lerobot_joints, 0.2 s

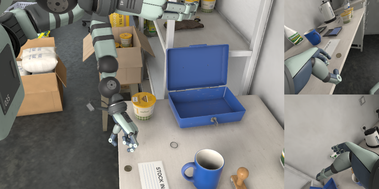R joints 151 44 81 121 66 20 74, 504 -102 546, 66 75 -9, 73 -66 -17, 81, tips 13 -10 103, 18 89 104, 3 90 105, -11 90 102. L joints 106 30 36 119 -2 15 -48, 401 17 31, -24 -36 -90, -81 59 -1, 24, tips 13 -14 91, 13 -65 91, 5 -37 62, -8 -34 56. Torso joints 738. Camera 402 -622 680, 8 82 -57, 100 -9 1
{"right_j1.pos": 151.0, "right_j2.pos": 44.1, "right_j3.pos": 80.9, "right_j4.pos": 121.1, "right_j5.pos": 65.8, "right_j6.pos": 19.9, "right_j7.pos": 73.7, "right_grip.pos": 100, "right_thumb_x.pos": 12.5, "right_thumb_y.pos": -10.3, "right_thumb_z.pos": 103.3, "right_index_x.pos": 17.8, "right_index_y.pos": 89.0, "right_index_z.pos": 104.3, "right_middle_x.pos": 3.3, "right_middle_y.pos": 89.6, "right_middle_z.pos": 105.3, "right_ring_x.pos": -10.6, "right_ring_y.pos": 89.9, "right_ring_z.pos": 102.2, "left_j1.pos": 105.5, "left_j2.pos": 29.9, "left_j3.pos": 36.3, "left_j4.pos": 118.9, "left_j5.pos": -1.9, "left_j6.pos": 15.2, "left_j7.pos": -48.0, "left_grip.pos": 30, "left_thumb_x.pos": 13.0, "left_thumb_y.pos": -13.9, "left_thumb_z.pos": 90.5, "left_index_x.pos": 13.3, "left_index_y.pos": -64.8, "left_index_z.pos": 91.3, "left_middle_x.pos": 5.3, "left_middle_y.pos": -36.7, "left_middle_z.pos": 62.4, "left_ring_x.pos": -8.5, "left_ring_y.pos": -34.0, "left_ring_z.pos": 55.6, "t1.pos": 738.0}

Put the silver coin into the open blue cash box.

{"right_j1.pos": 150.9, "right_j2.pos": 44.1, "right_j3.pos": 80.9, "right_j4.pos": 121.1, "right_j5.pos": 65.8, "right_j6.pos": 19.9, "right_j7.pos": 73.7, "right_grip.pos": 100, "right_thumb_x.pos": 12.5, "right_thumb_y.pos": -10.3, "right_thumb_z.pos": 103.3, "right_index_x.pos": 17.8, "right_index_y.pos": 89.0, "right_index_z.pos": 104.3, "right_middle_x.pos": 3.3, "right_middle_y.pos": 89.6, "right_middle_z.pos": 105.3, "right_ring_x.pos": -10.6, "right_ring_y.pos": 89.9, "right_ring_z.pos": 102.2, "left_j1.pos": 106.0, "left_j2.pos": 25.6, "left_j3.pos": 37.9, "left_j4.pos": 117.0, "left_j5.pos": -0.3, "left_j6.pos": 13.8, "left_j7.pos": -47.1, "left_grip.pos": 31, "left_thumb_x.pos": 13.0, "left_thumb_y.pos": -13.8, "left_thumb_z.pos": 90.5, "left_index_x.pos": 13.3, "left_index_y.pos": -65.5, "left_index_z.pos": 91.2, "left_middle_x.pos": 5.3, "left_middle_y.pos": -36.8, "left_middle_z.pos": 62.4, "left_ring_x.pos": -8.7, "left_ring_y.pos": -34.0, "left_ring_z.pos": 56.0, "t1.pos": 738.0}
